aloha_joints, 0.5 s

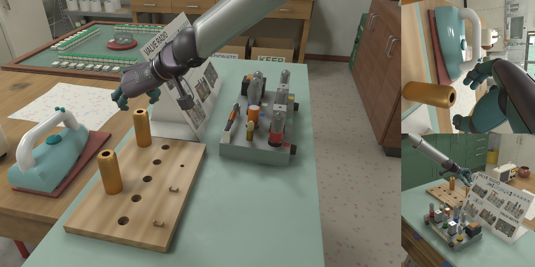R joints 3 64 -8 66 -42 -2 -4, 801 -124 153, 32 -56 -77, 87 49 0, 52, tips 15 13 124, 24 80 125, 6 81 125, -10 40 66, -21 38 60. Torso joints 754. Base. Camera 476 513 525, 21 -80 -56, -97 -24 -1
[0.050, 1.115, -0.144, 1.144, -0.725, -0.031, -0.074, 0.54, 0.015, 0.013, 0.124, 0.024, 0.080, 0.125, 0.006, 0.081, 0.125, -0.010, 0.040, 0.066, -0.021, 0.038, 0.060, 0.754, 0.000, 0.000, 0.000]

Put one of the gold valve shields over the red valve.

[0.043, 1.173, -0.166, 1.118, -0.707, -0.059, -0.064, 0.55, 0.015, 0.013, 0.124, 0.024, 0.080, 0.125, 0.006, 0.081, 0.125, -0.010, 0.040, 0.066, -0.021, 0.039, 0.060, 0.754, 0.000, 0.000, 0.000]
